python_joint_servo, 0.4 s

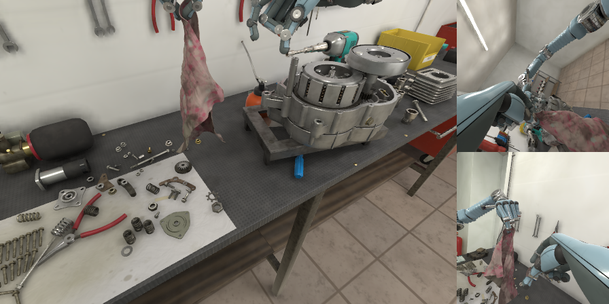R joints 90 95 -75 85 160 -58 -30, 534 -246 1230, -17 50 -85, 77 61 21, 21, tips 17 58 128, 16 119 128, 7 70 82, -10 63 72, -21 61 63. L joints 93 33 -30 64 117 -80 -62, 540 -97 1285, 26 -36 -90, 35 90 -26, 0, tips 15 -78 126, 19 -89 127, 7 -72 68, -10 -65 58, -22 -63 51. Torso joints 391. Head -19 41. Camera 126 -27 1356, 71 -24 -66, -32 -95 0
right.servo_j([1.578, 1.666, -1.304, 1.482, 2.789, -1.009, -0.526])
right.gripper.move(0.021)
right.move_thumb(0.017, 0.058, 0.128)
right.move_index(0.016, 0.119, 0.128)
right.move_middle(0.007, 0.070, 0.082)
right.move_ring(-0.010, 0.063, 0.072)
right.move_little(-0.021, 0.061, 0.063)
left.servo_j([1.615, 0.582, -0.516, 1.112, 2.047, -1.402, -1.088])
left.gripper.move(0.000)
left.move_thumb(0.015, -0.078, 0.126)
left.move_index(0.019, -0.089, 0.127)
left.move_middle(0.007, -0.072, 0.068)
left.move_ring(-0.010, -0.065, 0.058)
left.move_little(-0.022, -0.063, 0.051)
torso.move(0.391)
head.move(-0.325, 0.721)

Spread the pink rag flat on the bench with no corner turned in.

right.gripper.move(0.019)
right.move_thumb(0.016, 0.060, 0.128)
right.move_index(0.016, 0.119, 0.127)
right.move_middle(0.007, 0.069, 0.081)
right.move_little(-0.020, 0.061, 0.063)
left.servo_j([1.615, 0.582, -0.516, 1.111, 2.047, -1.403, -1.089])
left.move_thumb(0.018, -0.094, 0.119)
left.move_index(0.022, -0.072, 0.119)
left.move_middle(0.007, -0.070, 0.068)
left.move_little(-0.021, -0.062, 0.051)
